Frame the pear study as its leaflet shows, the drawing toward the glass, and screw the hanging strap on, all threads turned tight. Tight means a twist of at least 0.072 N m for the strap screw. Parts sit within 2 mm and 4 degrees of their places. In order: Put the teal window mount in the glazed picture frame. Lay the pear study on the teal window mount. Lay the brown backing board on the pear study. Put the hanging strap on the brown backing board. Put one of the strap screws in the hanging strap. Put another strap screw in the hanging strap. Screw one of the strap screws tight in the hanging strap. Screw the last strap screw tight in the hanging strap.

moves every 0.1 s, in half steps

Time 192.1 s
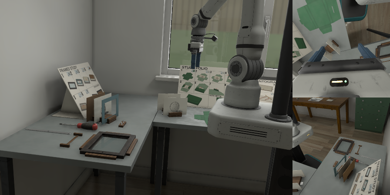C513 R567539603500600501463501407110e605430535

hold
B504500497
B513500490
B524500479
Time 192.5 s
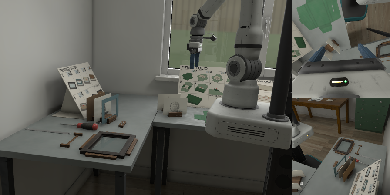C513 R565539604500600501463501407110e603430536

B534499468
B542499459
R500500500 B546498452
R501500502 B546498450
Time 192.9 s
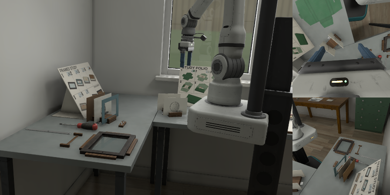C513 R554539616500600501456501410110e589430544

B540498451
B531498458
B520497472
R502500499
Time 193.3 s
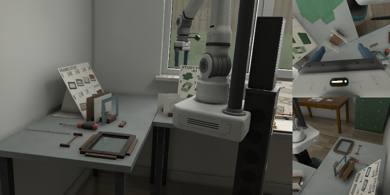C513 R551539625500600501448501414110e578430551

R501500497
hold
hold
hold
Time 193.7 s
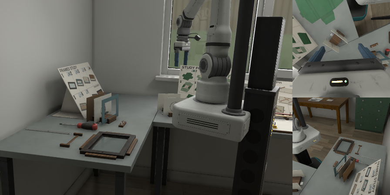C513 R551539625500600501448501414110e577430551

hold
hold
hold
hold
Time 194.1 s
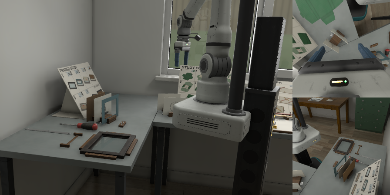C513 R551539624500600501448501414110e577430551

R482506492504506500495 B500500500
R459514482506514499487
R436522471511524498500
R421528468514530501482
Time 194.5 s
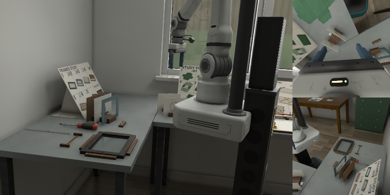C513 R541543620502600507438506422093e577430550

R411532464515532505500
R409532461513532511492
R410532463511534514500
R413530463509534515492
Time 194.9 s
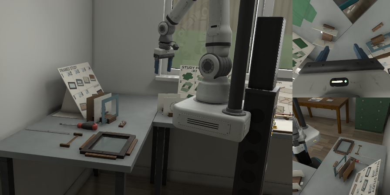C513 R522549613497599516421508440077e574430553

R416528464507532516500
R416528464505532520493
R420528466503532521500
R422526467501532521494
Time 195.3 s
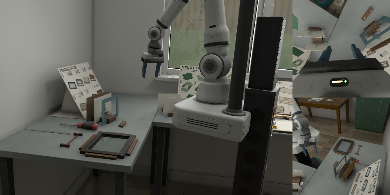C513 R505555606489597522409499460062e566431557

R425526468496532521500
R428524469494532522494
R430522469494532522500
R431522471494530522495
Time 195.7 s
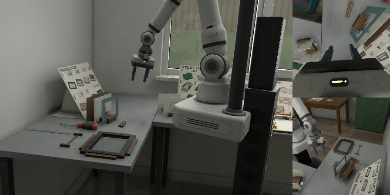C513 R490560599480595522403484482049e557433559

R434522472492530521500
R434522472489530521494
R437520472487530522500
R439520471487530522495
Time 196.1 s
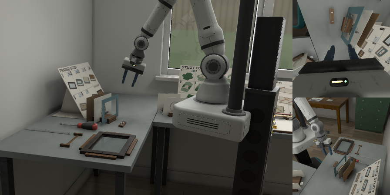C513 R477565593470593520405469505038e548436561

R440520473486530520500
R441518475483528519496
R449516477484524516500
R458514481488520514500
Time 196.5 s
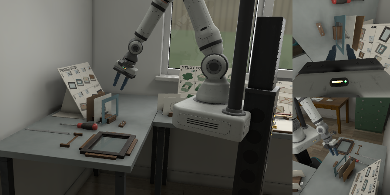C513 R466568589463591517412460524033e539439561

R472510484492514510500
R483506491494508506500
R493502497498504504500
R497500499
